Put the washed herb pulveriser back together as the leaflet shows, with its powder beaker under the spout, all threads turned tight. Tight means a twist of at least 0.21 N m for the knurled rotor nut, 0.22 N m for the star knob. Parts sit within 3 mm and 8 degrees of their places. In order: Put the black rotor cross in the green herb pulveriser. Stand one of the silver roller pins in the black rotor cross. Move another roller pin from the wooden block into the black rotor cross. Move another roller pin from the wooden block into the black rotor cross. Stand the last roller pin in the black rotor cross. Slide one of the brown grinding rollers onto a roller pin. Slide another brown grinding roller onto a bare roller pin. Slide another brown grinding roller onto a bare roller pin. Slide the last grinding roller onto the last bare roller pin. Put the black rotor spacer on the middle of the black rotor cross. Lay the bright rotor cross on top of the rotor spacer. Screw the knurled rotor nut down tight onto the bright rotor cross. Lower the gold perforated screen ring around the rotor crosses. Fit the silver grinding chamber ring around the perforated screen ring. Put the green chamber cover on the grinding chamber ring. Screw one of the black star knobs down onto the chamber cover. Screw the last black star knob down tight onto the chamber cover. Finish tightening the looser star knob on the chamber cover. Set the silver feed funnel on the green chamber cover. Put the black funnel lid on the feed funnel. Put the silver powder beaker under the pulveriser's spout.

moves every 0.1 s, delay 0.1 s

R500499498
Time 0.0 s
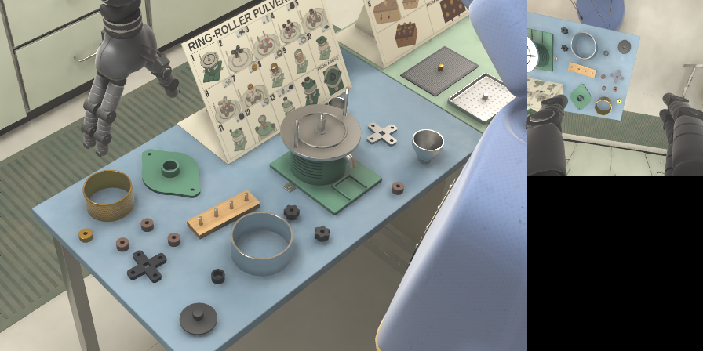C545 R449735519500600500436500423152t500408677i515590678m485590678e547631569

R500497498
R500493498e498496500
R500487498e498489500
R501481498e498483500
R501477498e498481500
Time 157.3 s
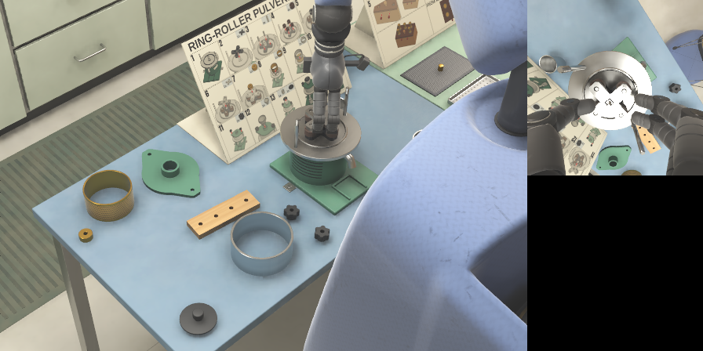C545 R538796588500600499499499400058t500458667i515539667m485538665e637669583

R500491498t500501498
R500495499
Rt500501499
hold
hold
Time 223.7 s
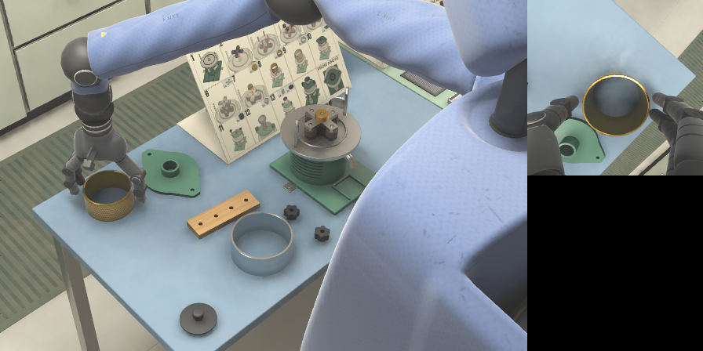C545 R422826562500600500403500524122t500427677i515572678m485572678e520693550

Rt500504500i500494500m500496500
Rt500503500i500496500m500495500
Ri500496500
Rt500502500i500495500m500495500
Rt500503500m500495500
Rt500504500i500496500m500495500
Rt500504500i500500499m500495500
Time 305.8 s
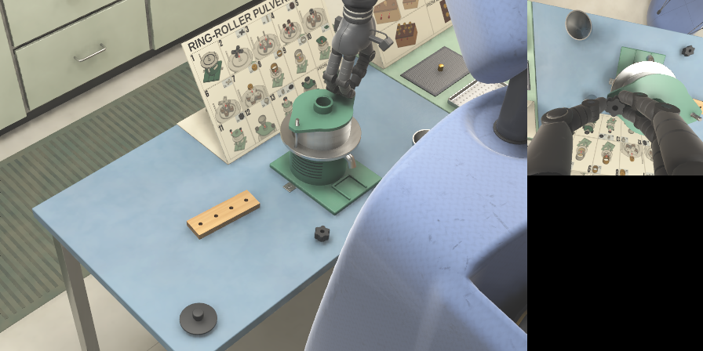C545 R553787604500600500435500424019t500477676i515514677m485522678e651665580

R499499498500549500500
R499499498500549500500e502506500
R499499498500548501500
R499499498500548500500
R499499498500548500500e499506501
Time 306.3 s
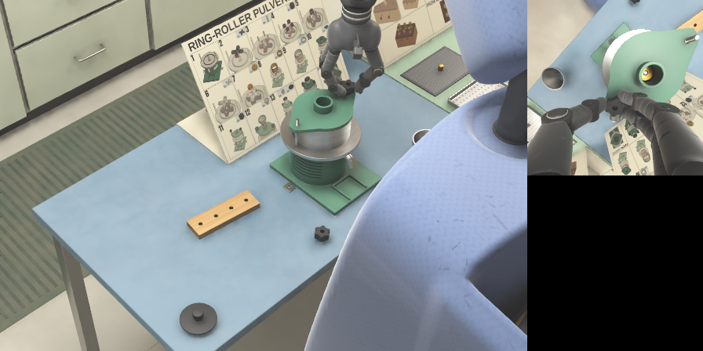C545 R552787603500600500400500505019t500476676i515514677m485522678e652669580

R499499498500548500500
R499499498500549500500
R499499498500549500500e500509500
R499499499500548500500
R499499498500535500500
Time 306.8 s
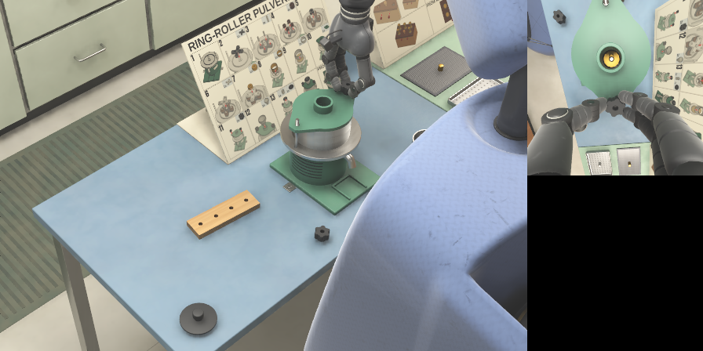C545 R551787603500600500444500583019t500477676i515514678m485523678e652672580

R500499498500516500500
Ri500495498m500488495
hold
R500498498500500500500
hold
hold
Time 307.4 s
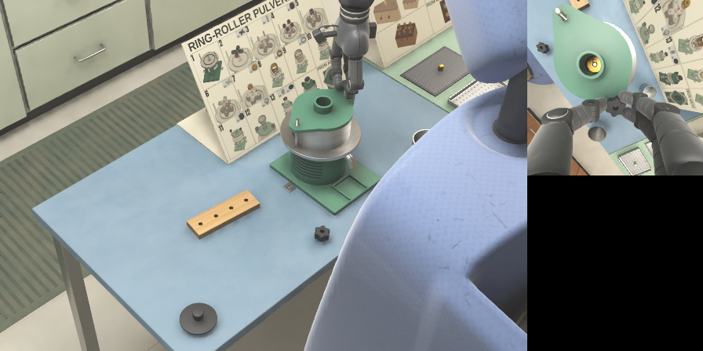C545 R551787604500600500483500598019t500477676i515515678m485523678e652674580

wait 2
R500499498500498500500t500505498i500497499m500493498
R500499498500497500500t500501500i500499500m500499500e501495500
R500499498500495500500t500499500i500501500m500501500e501494500
R500499498500492500500t500497500i500503500m500503500e502498500
R501499498500484500500t500496500i500504500m500504500
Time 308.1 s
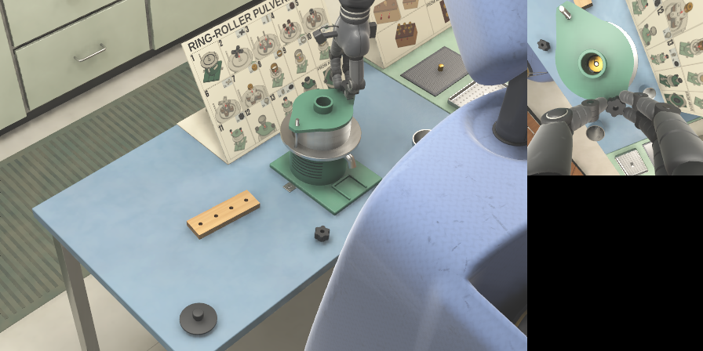C545 R551787603500600500477500597022t500476676i515516678m485525678e652672580

R501499498500475500500t500492500i500511500m500507500
R501498498500464500500t500491501i500516500e500496500
R501498498500456500500t500495501i500513500m500504500
R500497498500453500500i500506500
R500498498501452500500e498495500
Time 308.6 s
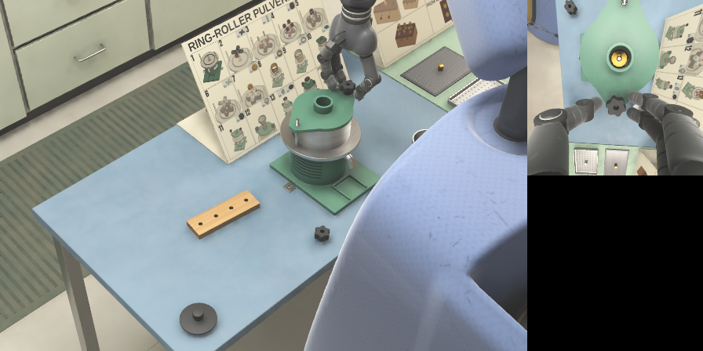C545 R552787603500600500425500566042t500467677i515532678m485531678e652670580

R500498499501452500500
R501499499500453500500
R501498499500453500500e500494499
R501498499500452500500
R501498499500452499500
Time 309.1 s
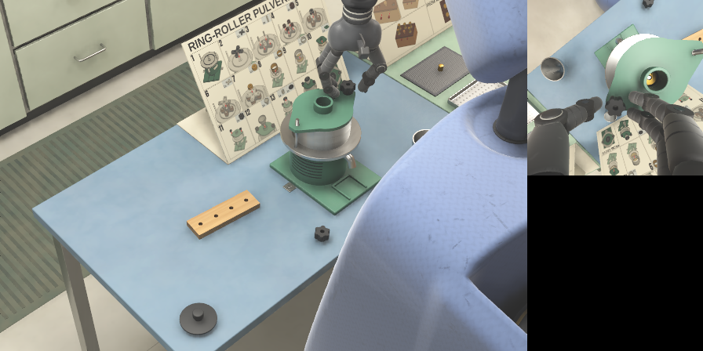C545 R552787603499600500402499481042t500467677i515532678m485532678e652667580

R501498500501452499500e496494501
R500499500501453500500
R499498499500453500500e498492500
R500498499500452500500
R500497500500452500500
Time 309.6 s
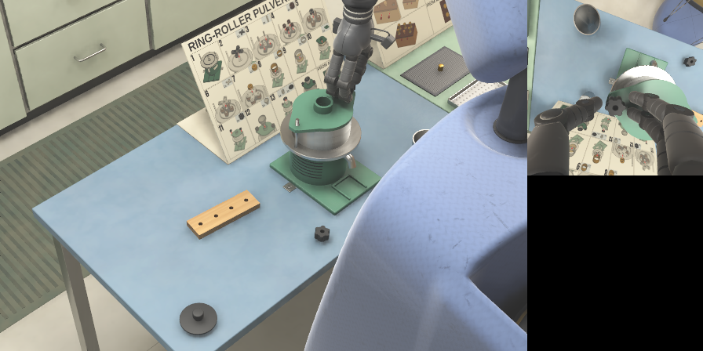C545 R553787604500600500454500411042t500467677i515532678m485532678e651663580

R499498500500453500500e497492500
R499499499501453500500
R499498499501452500500
R499498499500452499500e494495501
R499498499500452499500
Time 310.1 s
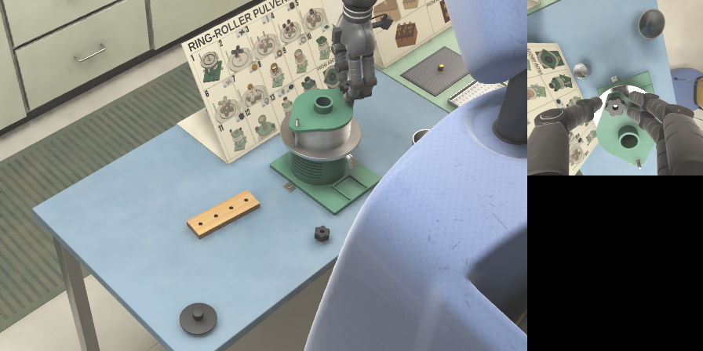C545 R552787604500600500534500406042t500467677i515532678m485532678e649659579

R498499499500452500500e496492500
R498499499500453500500
R499498498500453500500e495492500
R499498498500452500500
R499498498500452500500e494492500
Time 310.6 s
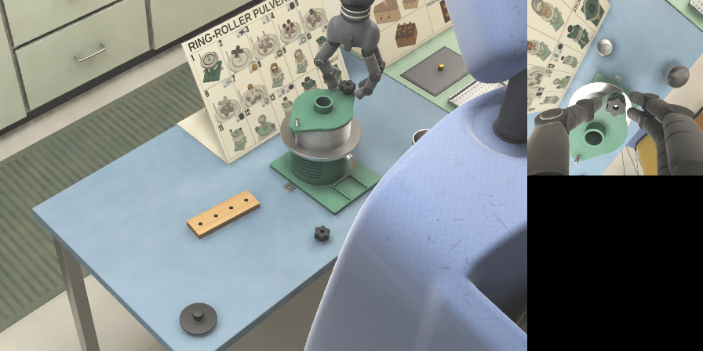C545 R552787605500600500597500477042t500467677i515532678m485532678e646654580

R499498498500453500500
R499498498501453500500e496490499
R500499497500452500500
R499498498500455500500
R499498498500473500500
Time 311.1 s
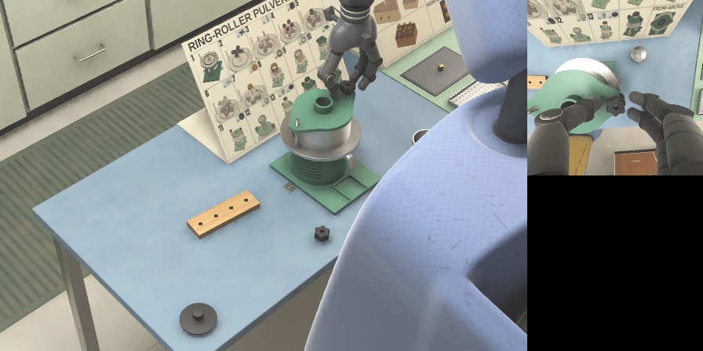C545 R551787604500600500583500556042t500467677i515532678m485532678e643648579

R500498498500491500500
hold
hold
R499498499
hold
hold
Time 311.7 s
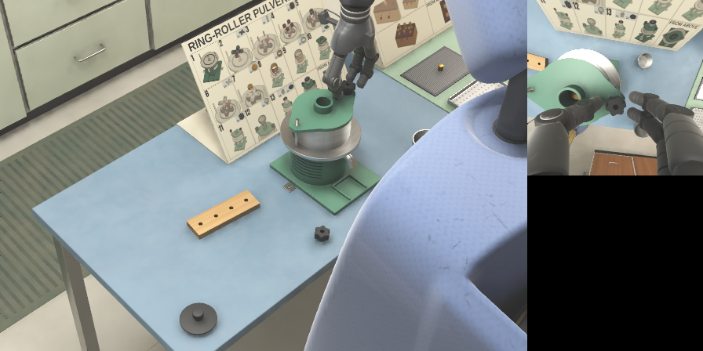C545 R551787604500600500567500574042t500467677i515532678m485532678e642647579

hold
Rt500506500i500495500m500495500
hold
Rt500506500i500495500m500495500
Rt500506500i500495500m500495500
Rt500506500i500495500m500495500
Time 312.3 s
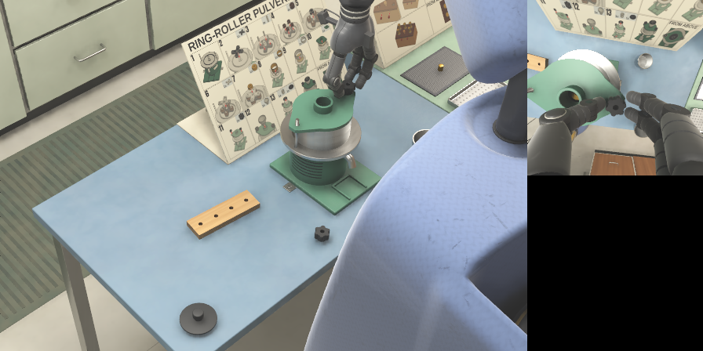C545 R551787604500600500567500574031t500473677i515527678m485527678e642647579

Rt500503500i500495500m500495500
Rt500500499i500495500m500499500
Ri500495500
Ri500495500
Ri500495500
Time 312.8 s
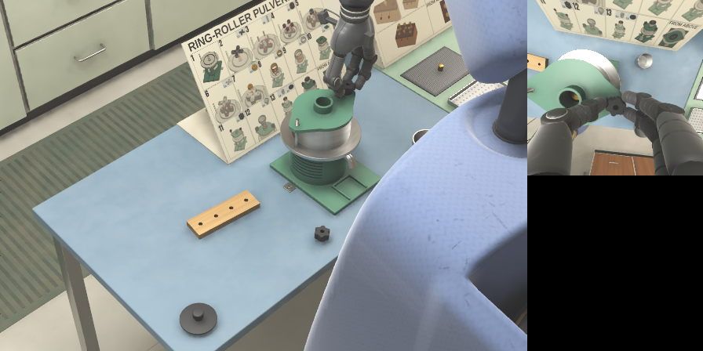C545 R551787604500600500567500574025t500474677i515520678m485524678e642647579

Ri500495500
Ri500495500
Rt500504499i500498499m500496499
Rt500508498i500496498m500494498
Rt500511496i500493496m500491497
Ri500492497
R500498498500506500500t500510497i500492497
R500497499500517500500t500507498i500494498m500493498e506510501
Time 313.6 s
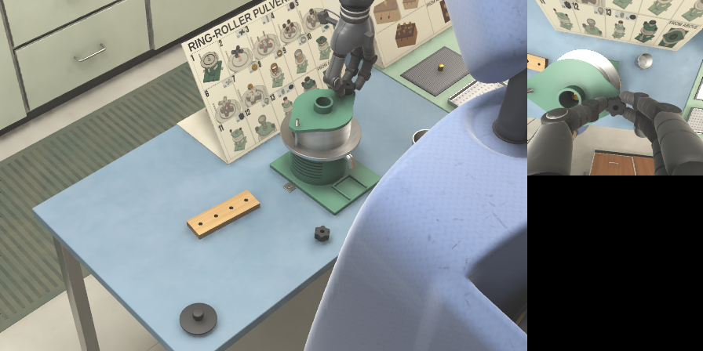C545 R551787604500600500567500574021t500476676i515516678m485523678e642647579

R500497499500529500500
R500498499500540500500t500508498i500494498m500492498
R500498499500546500500
R501498499501548500500t500509497m500491497e505511501
R501498498501548500500t500510496i500493497m500490497
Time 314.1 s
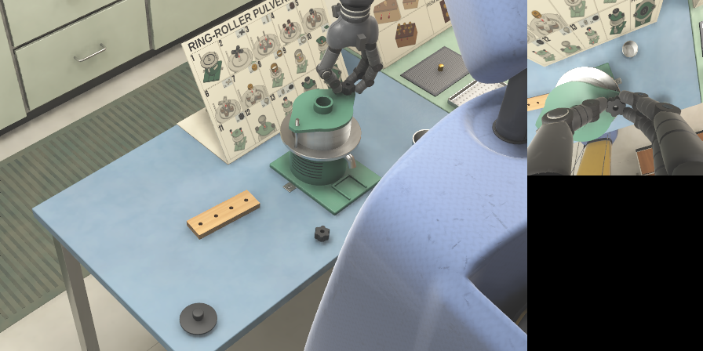C545 R551787605500600500597500524020t500477676i515515678m485523678e645653579

R501498498500548500500m500489497
R501498498500548500500t500510496i500492497e503510501
R500498498500548500500
R500498498500548500500
R500498497500548500500e505509500
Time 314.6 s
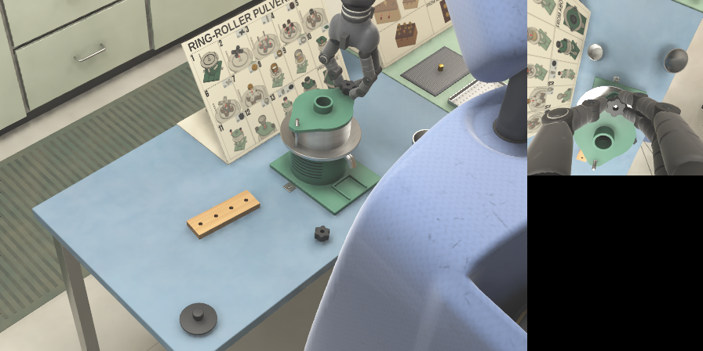C545 R552787605500600500578500438019t500477676i515515677m485523678e648657580

R500498497501547500500
R500498498501547500500
R500498498500548500500e503510501
R499498498500548501500
R499498498500548500500e504507500
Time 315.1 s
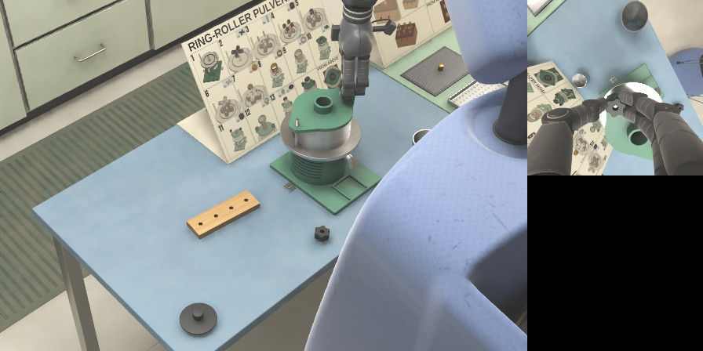C545 R553787604500600500508500400019t500477676i515515677m485523678e650662580

R499498497500548500500
R498498498500548500500
R498498498500548500500e500508501
R499498498500548500500
R498498498500547500500
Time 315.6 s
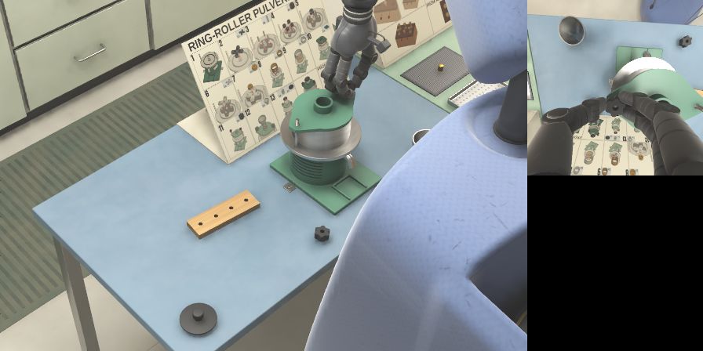C545 R553787604500600500426500432019t500477676i515514677m485523678e651666580

R499498498500548500500e501507500
R499498499500548500500
R499498499500548500500t500511496i500494498
R499498499500548500500e502507500
R499498499501537500500
